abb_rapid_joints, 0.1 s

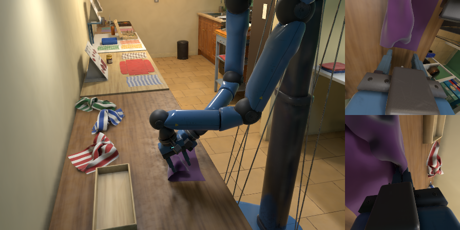R joints -47 -8 86 -43 -51 -23, 444 -6 839, 73 -1 -68, 68 0 73, 9. L joints -11 13 80 4 -112 -79, 430 136 876, -34 0 -94, -94 0 34, 55. Torso joints 792. Base. Camera 647 1065 1540, -18 -89 -42, -98 21 -2
T_ROB_R: MoveAbsJ [-46.5,-7.7,86.1,-43.4,-51.4,-23.4], vmax, fine, tool0;
T_ROB_R: g_MoveTo 8.6;
T_ROB_L: MoveAbsJ [-10.6,12.5,79.8,3.7,-112.0,-78.9], vmax, fine, tool0;
T_ROB_L: g_MoveTo 55.0;
Set_torso [792.2];
Set_base [0.0,0.0,0.0];

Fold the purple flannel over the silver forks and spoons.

T_ROB_R: MoveAbsJ [-49.4,-8.9,84.0,-54.0,-49.2,-12.7], vmax, fine, tool0;
T_ROB_R: g_MoveTo 8.2;
Set_base [-0.1,0.0,0.0];
